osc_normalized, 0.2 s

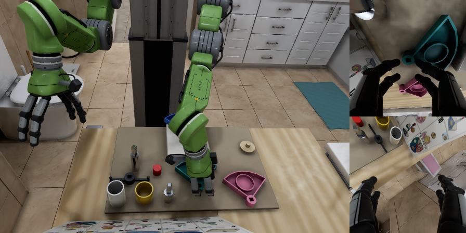R 556 -266 1052, 34 -5 -94, 82 -47 32, 126, tips 18 -74 147, 18 74 147, -18 74 147, -18 -74 147. L 616 137 872, 6 30 -95, -98 19 0, 32, tips 18 24 146, 18 -24 147, -18 -24 147, -18 24 147. Base. Camera 985 -21 1497, -72 9 -68, 6 100 7

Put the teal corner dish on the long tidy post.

[0.000, 0.000, 0.000, 0.000, 0.000, 0.000, -1.00, 0.000, 0.000, 0.000, 0.000, 0.000, 0.000, 0.000, 0.000, 0.000, 0.000, 0.000, 0.000, 0.000, 0.001, -0.073, 0.000, 0.000, 0.000, 0.48, 0.000, 0.000, 0.000, 0.000, 0.000, 0.000, 0.000, 0.000, 0.000, 0.000, 0.000, 0.000, 0.000, 0.000, 0.000]
